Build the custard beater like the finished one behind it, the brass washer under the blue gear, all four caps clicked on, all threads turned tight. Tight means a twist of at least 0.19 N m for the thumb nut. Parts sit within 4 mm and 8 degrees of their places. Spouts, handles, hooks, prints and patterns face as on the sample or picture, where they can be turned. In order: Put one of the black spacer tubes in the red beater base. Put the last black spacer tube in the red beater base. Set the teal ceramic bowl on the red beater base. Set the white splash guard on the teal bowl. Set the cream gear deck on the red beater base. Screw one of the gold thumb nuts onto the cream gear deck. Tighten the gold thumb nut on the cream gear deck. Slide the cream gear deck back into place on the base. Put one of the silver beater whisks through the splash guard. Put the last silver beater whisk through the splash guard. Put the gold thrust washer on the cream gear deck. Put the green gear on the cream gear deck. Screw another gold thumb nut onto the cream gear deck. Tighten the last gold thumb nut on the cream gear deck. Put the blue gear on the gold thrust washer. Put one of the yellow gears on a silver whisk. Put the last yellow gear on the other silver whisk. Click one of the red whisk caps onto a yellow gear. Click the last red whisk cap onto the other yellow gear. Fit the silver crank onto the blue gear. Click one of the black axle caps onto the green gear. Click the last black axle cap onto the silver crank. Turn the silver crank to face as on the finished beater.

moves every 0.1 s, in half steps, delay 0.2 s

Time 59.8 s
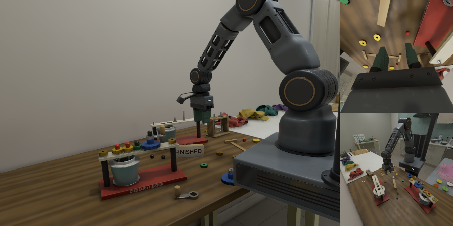C511 R535563484500600500444500583043e572454436

R544574454500486500500
R535572464499488499500
R520558478500492500500
R509544490500494500500
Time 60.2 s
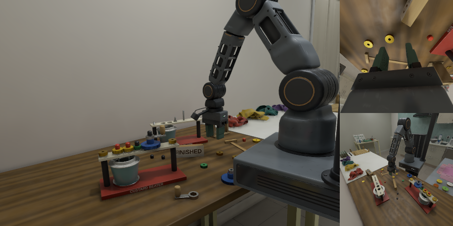C511 R546578473500600500435500576043e572455438

R503524497
hold
hold
hold
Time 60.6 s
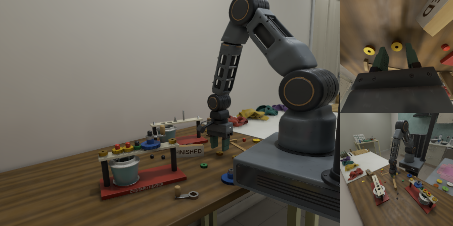C511 R549588470500600499432500573043e569459443

R500514500
R500528500
R500530500
R500524500
